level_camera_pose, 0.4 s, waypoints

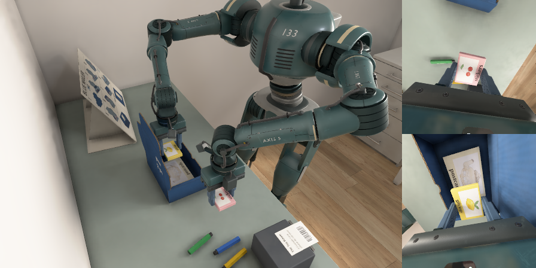R -110 675 755, 0 100 1, -88 1 -47, 55. L 56 654 526, 0 100 1, 89 0 46, 53. Base. Camera 770, 0 63 78, 100 0 0
R473669439500600501412501453055 L514663381500600501589500546053 B500500500

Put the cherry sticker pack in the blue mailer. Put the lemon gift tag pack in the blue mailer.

R473682439500600501412501453052 L514663381500600501589500546050
